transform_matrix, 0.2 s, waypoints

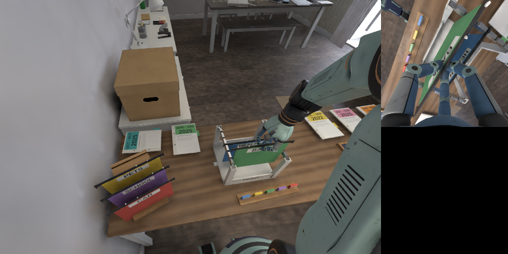R 357 -145 989, 0 20 -98, 100 1 0, 0, tips 0 -11 145, 4 4 145, -6 4 144. Base. Camera 47 198 1538, 63 -10 -77, -16 -99 0
matrix: -0.009 1.000 -0.002 0.357 0.979 0.009 0.203 -0.145 0.203 0.000 -0.979 0.989; gripper: 0.000; thumb: 0.000 -0.011 0.145; index: 0.004 0.004 0.145; middle: -0.006 0.004 0.144
base: 0.000 0.000 0.000

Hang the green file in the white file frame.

matrix: -0.008 1.000 0.001 0.356 0.980 0.008 0.201 -0.145 0.201 0.003 -0.980 0.949; gripper: 0.031; thumb: 0.000 0.015 0.127; index: -0.026 -0.015 0.114; middle: 0.023 -0.013 0.116
